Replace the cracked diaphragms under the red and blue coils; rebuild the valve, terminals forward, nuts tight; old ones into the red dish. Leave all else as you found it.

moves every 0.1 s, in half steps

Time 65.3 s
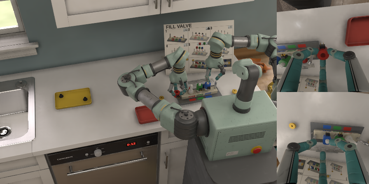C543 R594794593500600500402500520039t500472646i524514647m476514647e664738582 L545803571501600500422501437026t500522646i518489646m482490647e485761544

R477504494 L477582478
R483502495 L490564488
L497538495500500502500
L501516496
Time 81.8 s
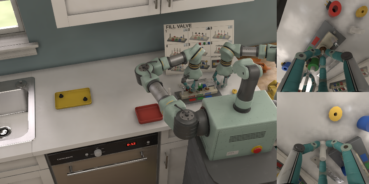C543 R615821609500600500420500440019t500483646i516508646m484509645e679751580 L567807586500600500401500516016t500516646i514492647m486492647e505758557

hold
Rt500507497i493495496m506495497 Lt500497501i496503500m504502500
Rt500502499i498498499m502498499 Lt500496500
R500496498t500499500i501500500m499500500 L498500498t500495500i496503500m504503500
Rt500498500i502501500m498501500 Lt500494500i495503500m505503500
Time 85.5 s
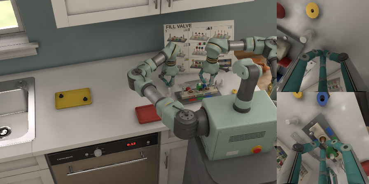C543 R591803592500600500420500440020t500482646i516509646m484509646e661740583 L539818607500600500401500516003t500510646i508496647m492496647e495761552

R500532498t500501500i498499499m502499499
R501516496t500504499i495497498m505497498
R503506496t500506498i493496497m507496497
Rt500500501i500500501m500500501 L500500498
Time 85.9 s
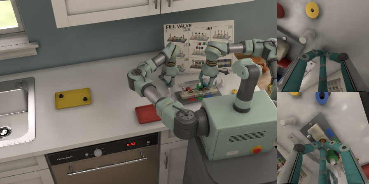C543 R591807592500600500420500440009t500486645i511506644m489506644e661743583 L539818607500600500401500516003t500510646i508496647m492496647e495761552

Rt500497502i504502503m496502503
Ri506503503m494503503
Ri503502501m497502501
Rt500504500i497498500m503498500 Lt500494496i492504495m507505495
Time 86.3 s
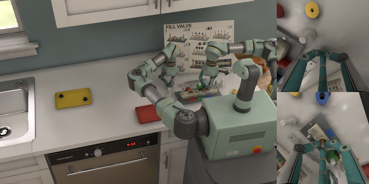C543 R591807592500600500420500440017t500483647i514508647m486508647e661743583 L539818607500600500401500516003t500510646i508496646m492496646e495761552

R500498498t500505500 L502498498t500498499i497501499m503502499
R500500498t500505500i496498500m504497500 L502496498t500501500i501500500m499500500
Rt500505500i496498500m505497500 Lt500502500i502499500m498499500
Rt500505500i496498500 Lt500503500i503499500m497498500
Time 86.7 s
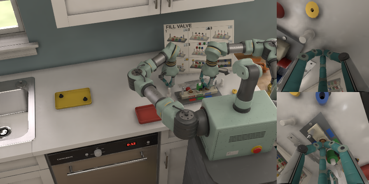C543 R591807592500600500420499440006t500490647i510506647m490505647e661743583 L539818607500600500401500516007t500512646i510495647m490495647e496761552

Rt500505500i496498500m505498500 Lt500504500i503498500m497498500
R500494498t500503498i496498498m504498497 L501494496t500505500i504497500m496497500
R500480498t500505496i492495495m508495494 L501478496
R503464496t500509494i488493492m512493492 L503462496
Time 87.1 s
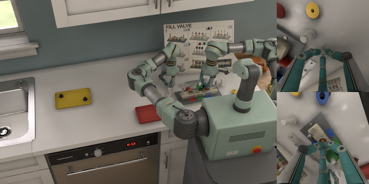C543 R591806592500600500420500440004t500491647i509505647m491505647e661743583 L539818607500600500401500516015t500516646i513492647m487492647e495761552

R513444496i489494493 L507452493
R527434495t500508496m511494494 L515454486m499500500
R556432494 L526458476
R585440490 L536462468
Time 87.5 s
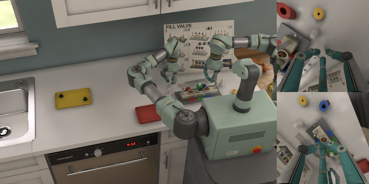C543 R597795591499600500420500440003t500491646i508505646m492505646e665736582 L542809604500600500401500516017t500517646i514492647m485492647e495756552

R614458489 L545466461e509492506
R630472486 L548470458e513498508
R628488488 L548476458
R614498487 L541482462
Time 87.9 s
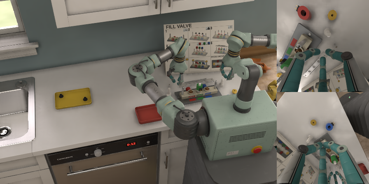C543 R618791590499600500420499440003t500491646i508505646m492505646e685733575 L550805598500600500401500516017t500517646i514492647m485492647e497755552

R589504489 L532486469
R566504491 L525490476
R539502495 L513494484
L506496491
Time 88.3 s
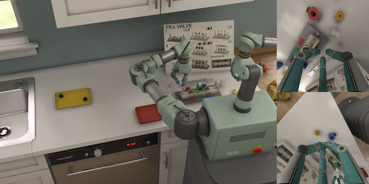C543 R629792589499600500420499440003t500491646i508505646m492505646e697735570 L554803594500600500401500516017t500517646i514492647m485492647e498754553

R503498496500500498500
R498498498
R498498498500500498500
hold
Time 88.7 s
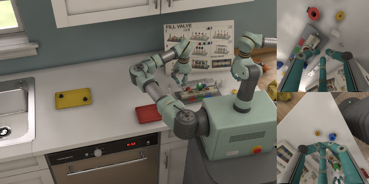C543 R630792589500600500420500440003t500491646i508505646m492505646e698734569 L554803594500600500401500516017t500517646i514492647m485492647e498754553

hold
Lt500503501i503498501m497498501
Lt500519506i517490505m484490505
Lt500539506i536479505m464479505
Lt500551501i548472500m452472500
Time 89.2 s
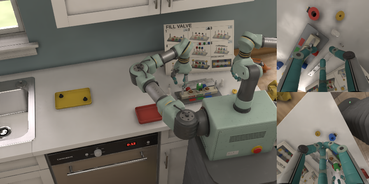C543 R630792589500600500420500440003t500491646i508505646m492505646e697734569 L555803594500600500401500516053t500536652i528482651m470482652e498754553

Lt500545495i543477495m459477495
Lt500529494
Lt500513496i511494496
hold
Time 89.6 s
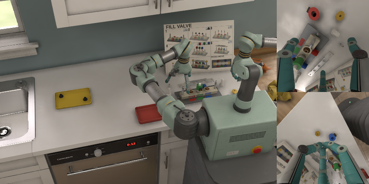C543 R630792589500600500420500440003t500491646i508505646m492505646e697734569 L554803594500600500401500516142t500582647i569460647m430460647e498754553

hold
L503498496t500491500i493505500m507504500
L505496495t500487500i490506500m510505500
L505496493t500489500i491506500m509505500
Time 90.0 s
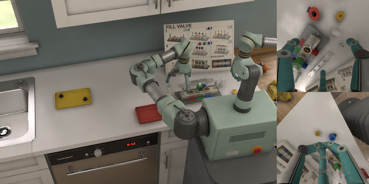C543 R630792589500600500420500440003t500491646i508505646m492505646e697734569 L555803594500600500401500516132t500574647i564463647m436463647e498754553

L505494493t500492499i491505499m509505499
L507494493t500494499i491505499m509505499
Rm510493494 L509494493t500495500i490505500m509505500
L510494492t500494500i489506500m510506500
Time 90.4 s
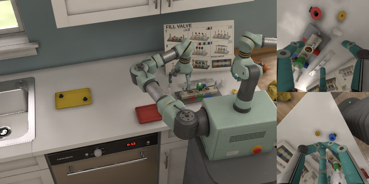C543 R630792589500600500420500440003t500491646i508505646m492505646e697734569 L556803593500600500401500516111t500565646i554469646m446469647e499754554

L510494492t500493500i489506500m511506500
L510494492t500492500i490506500m510506500
L512492492t500492500i490506497m510506498
L512492490t500492500i490506493m510506494
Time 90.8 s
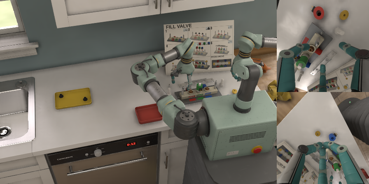C543 R630792589500600500420500440003t500491646i508505646m491504646e697734569 L558802592500600500401500516083t500556647i540477646m459476646e500754554

L512492490t500491500i489506489m510506490
L514492488t500491500i489506489m511506488
L514492488t500488494i490506493m510506492
L516492489t500488490i491506497m509505496
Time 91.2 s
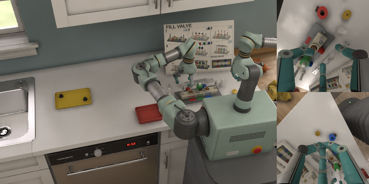C543 R630792589500600500420500440003t500491646i508505646m491504646e697734569 L561801591500600500401500516054t500543645i526485634m473484634e501753555

L514492488t500488488i491506499m508505499
L514492490t500489491i495503499m505503499
L514492490t500491495i495503499m505503499
L512492490t500493499i497502500m505503500
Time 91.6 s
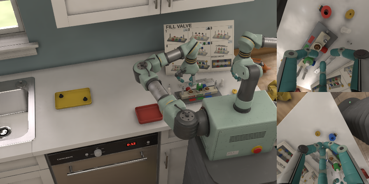C543 R630792589500600500420500440003t500491646i508505646m491504646e697734569 L563800589500600500401500516032t500528633i518490632m481489633e503753556

L512492490t500495500m504502500
L512492492t500496500
L512492492t500496500
L510494492t500497498i497501498m503502498
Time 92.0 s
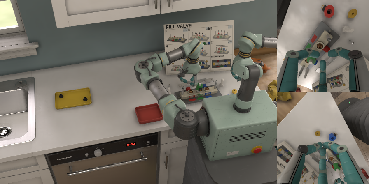C543 R630792589500600500420500440003t500491646i508505646m491504646e697734569 L566799588500600500401500516023t500523633i516491633m484491633e504752557

L508494491t500497500i499500500m500501500
L507494493t500499499i498501499m502501499
L507494493t500497499i496502498m504502498
L505494493t500499500i499500500m500499500
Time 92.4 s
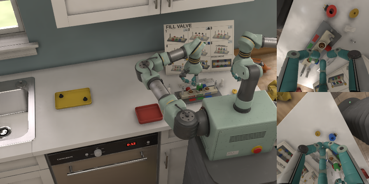C543 R630792589500600500420500440003t500491646i508505646m491504646e697734569 L567799587500600500401500516018t500520632i514492631m487492631e505752557

L505496493t500498501i502499501m498499501
hold
Lm498499501
hold
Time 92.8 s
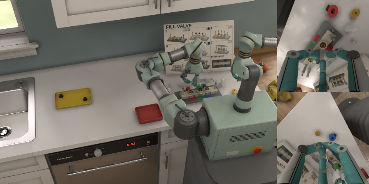C543 R630792589500600500420500440003t500491646i508505646m491504646e697734569 L568798587500600500401500516019t500518633i515491632m485491632e505752557

hold
hold
hold
L496498497
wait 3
L497514495
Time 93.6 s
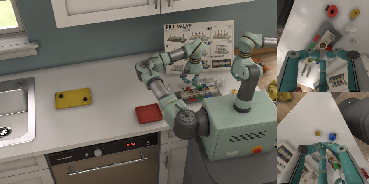C543 R630792589500600500420500440003t500491646i508505646m491504646e697734569 L568798587500600500401500516019t500518633i515491632m485491632e505752557

L497530495
L497544495
L499550496
L499554496
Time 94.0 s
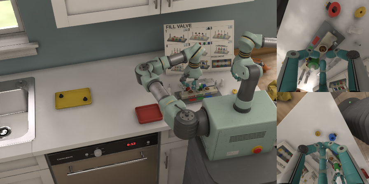C543 R630792589500600500420500440003t500491646i508505646m491504646e697734569 L567806586500600500401500516019t500518633i515491632m485491632e505757557

L499554496500500500500
L499544496
L498532498
L498516498
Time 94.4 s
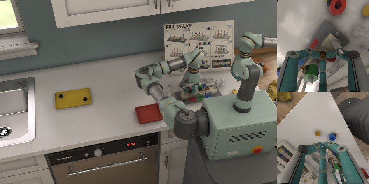C543 R630792589500600500420500440003t500491646i508505646m491504646e697734569 L567814586500600500401500516019t500518633i515491632m485491632e504763557

hold
hold
hold
L500498498t500496500i497502500m503502500
Lt500495500i496502500m504502500
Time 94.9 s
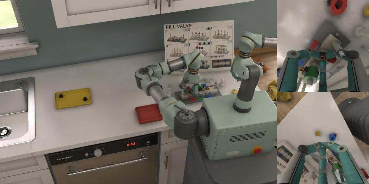C543 R630792589500600500420500440003t500491646i508505646m491504646e697734569 L567815586500600500401500516016t500516633i514492632m486492632e504763556

Lt500495500i496502500m504502500
L498498498t500496500i496502500m504502500
Lt500496500i496502500m504502500
Ri490493493m511494494 Lt500500499i498501499m502501499
L498494498t500498497i496503496m504503496
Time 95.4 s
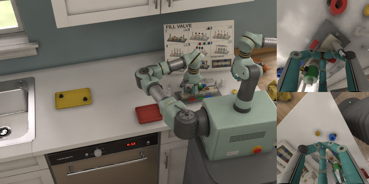C543 R630792589500600500420500440003t500491646i508505646m491504646e697734569 L567815586500600500401500516009t500512633i511493633m489493633e504763557

L498488498t500496496i493504494m507504494
L498472498i494504495m506504495
L497454495
L490434490
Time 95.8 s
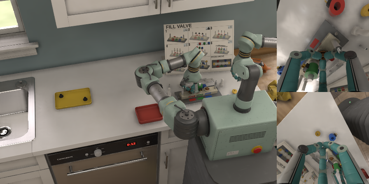C543 R630792589500600500420500440003t500491646i509504646m492504646e697734569 L567812586500600500401500516008t500512632i510494631m490494632e504761557

L474420483500502500500
L447422468
L419436453500504500500
L387466436
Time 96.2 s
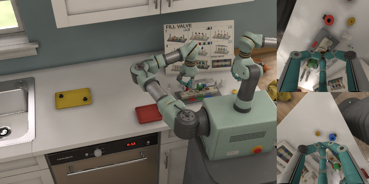C543 R630792589500600500420500440003t500491646i509504646m492504646e697734569 L562800583500600500401500517008t500512632i510494631m489494632e497752553

L369492424500504500500
L358518418498504500500
L358534418498504500500
L360548421498504500500
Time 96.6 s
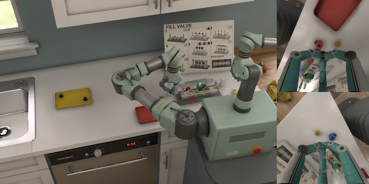C543 R630792589500600500420500440003t500491646i509504646m492504646e697734569 L536800569500600500402500520008t500512632i510494631m490494631e476753535

L365554422500504500500
L375556425500504500500
L390554434500504502500
Ri490495494m510494494 L412546448
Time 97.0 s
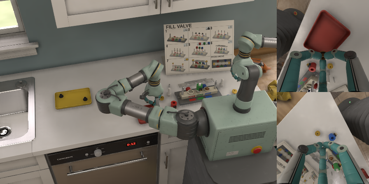C543 R630792588500600500420500440003t500491646i509504646m492504646e697734569 L513810556501600500402501522008t500512632i510494631m490494631e460758510

L436534460
L464520475
R502498498
hold
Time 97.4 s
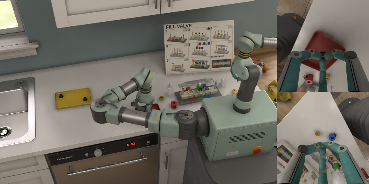C543 R630792588500600500420500440003t500491646i509505646m492504646e697734570 L504815551500600500403500523008t500512632i510494631m490494631e457760500

Lt500495497i496504497m505504497
hold
hold
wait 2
L504496501
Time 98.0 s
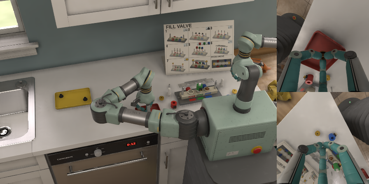C543 R630792588500600500420500440003t500491646i509505646m492504646e697734570 L504815551500600500403500523008t500512632i511495631m489494632e457760500

hold
hold
hold
L500512498
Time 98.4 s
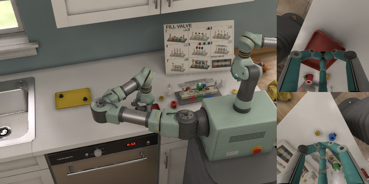C543 R630792588500600500420500440003t500491646i509505646m492504646e697734570 L505815551500600500403500523008t500512632i511495631m489494632e457760500

L500528498
L500538498
L502534498
L502526498
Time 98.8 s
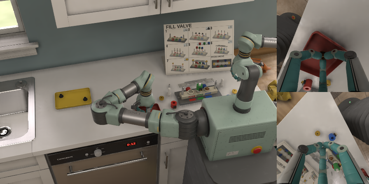C543 R630792588500600500420500440003t500491646i509505646m492504646e697734569 L504821551500600499403500523008t500512632i511495631m489494632e457762500

L502518498
hold
hold
hold
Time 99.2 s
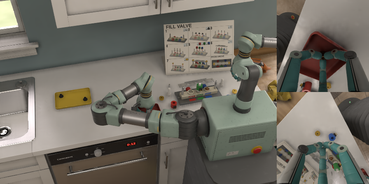C543 R630792588500600500420500440003t500491646i509505646m492504646e697734569 L505823551500600500403500523008t500512632i511495631m489494632e457763500

Lt500496498i496502498m504504497
L500496498t500499499i499501499m501501499
Lt500501500i501500500m499500500
Lt500502500i502499500m498499500
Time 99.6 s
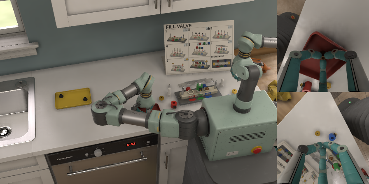C543 R630792588500600500420500440003t500491646i509505646m492504646e697734569 L504823551500600500403500523010t500513632i512494632m488494632e457763500

Lt500503500i503499500m497498500
L502494498t500503500i503498500
L504474499
L508452501500502500500t500502500m499499500
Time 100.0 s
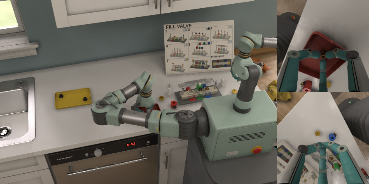C543 R630792588500600500420500440003t500491646i509505646m492504646e697734569 L505821551500600500403500523017t500517632i515492632m486492632e457763500

L529428511m499499500
L553416523500504500500i501499500
L588418540500506500500
L617428553500508500500
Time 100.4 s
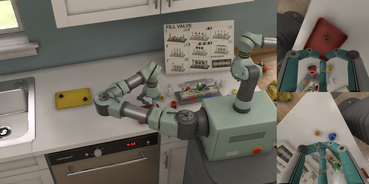C543 R629792588500600500420500440003t500491646i509505646m492504646e697734569 L515807556500600500403500525019t500518632i515491632m485491632e460758509

L636444560500508500500
Rm510493493 L645456566500508500500
L649466567500508500500
L649474567500508500500
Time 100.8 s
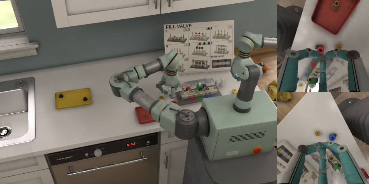C543 R630792589500600500420500440003t500491646i509505646m492504646e697734570 L537801567500600500404500529019t500518632i516491632m485491632e476754535

L649482567500508500500
L649486567500508498500
L649490567502508498500
L647494566502508498500
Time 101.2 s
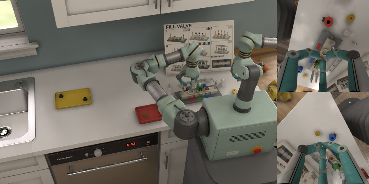C543 R630792589500600500420500440003t500491646i509505646m492504646e697734569 L563798579500600499406500534019t500518632i516491632m485491632e499752554

L638496561502508498500
L625498554502508498500
L598500543502506498500
L571500533502504500500
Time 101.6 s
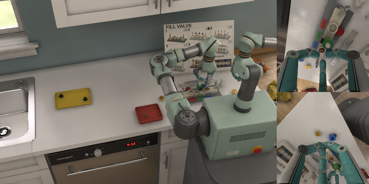C543 R630792589500600500420500440003t500491646i509505646m492504646e697734569 L587798591500600499408500539019t500518632i516491632m485491632e522750563

L539500519
L517498507
hold
hold
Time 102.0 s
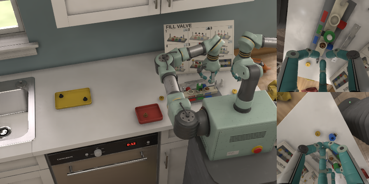C543 R630792589500600500420500440003t500491646i509505646m492504646e697734569 L591799592500600500408500539019t500518632i516491632m485491632e528749564

hold
hold
hold
L497498495
L495498495
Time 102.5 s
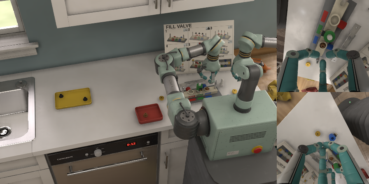C543 R630792589500600500420500440003t500491646i509505646m492504646e697734569 L591799592500600500408500539019t500518632i516491632m485491632e528749564

hold
hold
hold
L498512498500502498500
L497528495
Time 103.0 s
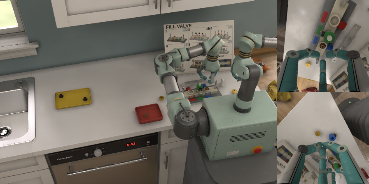C543 R630792589500600500420500440003t500491646i509505646m492504646e697734569 L591799592500600500408500539019t500518632i516491632m485491632e527750564

L497544495
L497550495
L498554498
L498552498
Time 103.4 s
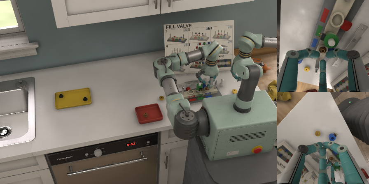C543 R630792589500600500420500440003t500491646i509505646m492504646e697734569 L591808592500600500408501540019t500518632i516491632m485491632e526756564

L498542498
L499530496
hold
L499506496
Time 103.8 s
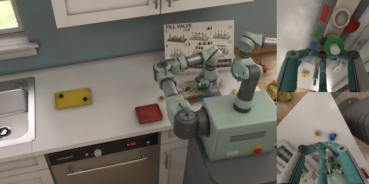C543 R630792589500600500420500440003t500491646i509505646m492504646e697734569 L591814592500600500408501540019t500518632i516491632m485491632e526761564

hold
hold
hold
Rm510494494 L498498498t500496500i497502500m503502500
Lt500495500i496502500m504502500
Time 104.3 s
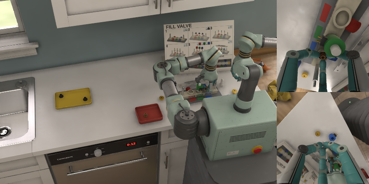C543 R630792589500600500420500440003t500491646i509505646m492504646e697734569 L591815592500600500408500540018t500517632i515492632m485492632e526761564

hold
L498498498t500496500i496502500m504502500
Lt500496500i496502500m504502500
Lt500501500i499500500m501500500
L498494498t500499498i497501497m503502497
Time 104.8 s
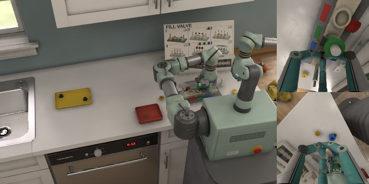C543 R630792589500600500420500440003t500491646i509505646m492504646e697734569 L591815592500600500408501540009t500512633i511494633m489493633e526761564

L498486498t500497497i495503495m506504495
L496472497t500495497i494504495m507504495
L495454495
L485434491i494503497m506503496
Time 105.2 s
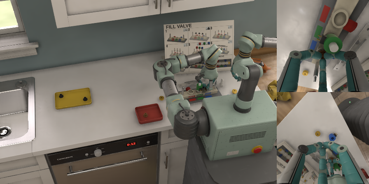C543 R630792589500600500420500440003t500491646i509505646m492504646e697734569 L590811592500600500408500540008t500512632i511494631m490494632e526758564

L471422483i494502497e475454494
Re496492499 L440424469500498500500e446460486
L411438454500496500500
L380460441
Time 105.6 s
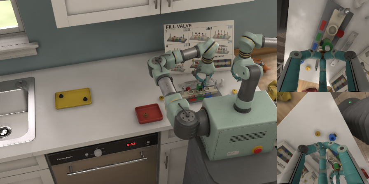C543 R630792589500600500420500440003t500491646i509505646m492504646e697733569 L582798588500600500408500539007t500511632i511494632m490494632e517751562

L362484429498496500500
L353506426
L353520424498496502500
L355532424498496502500
